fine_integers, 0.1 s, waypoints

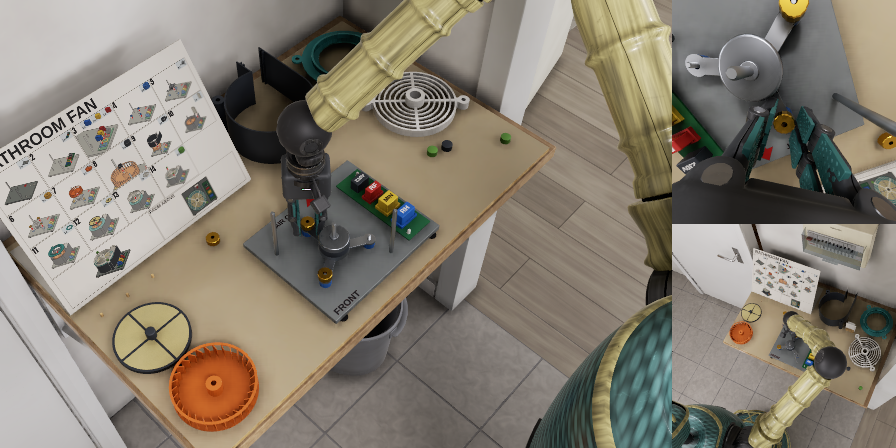R 689 -270 917, 1 1 -100, 84 54 1, 27. Base. Camera 242 423 2008, 29 -52 -80, -87 -49 0
68934,-26982,91718,15014,27585,149,2708,0,0,0

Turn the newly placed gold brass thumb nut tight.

68940,-26986,91682,15434,27355,154,10,1,2,-8
